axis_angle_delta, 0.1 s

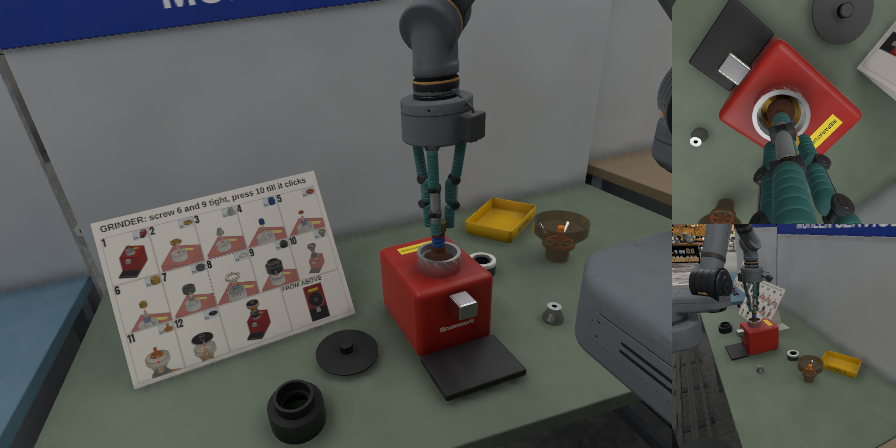R 422 187 226, 0 0 -100, 10 99 0, 22. Base. Camera -139 465 542, 88 -18 -44, -25 -96 -12

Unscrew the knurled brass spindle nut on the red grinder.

rotation: -0.01 0.00 1.00 22.6; gripper: 1.4
base: 0.0 0.0 0.0
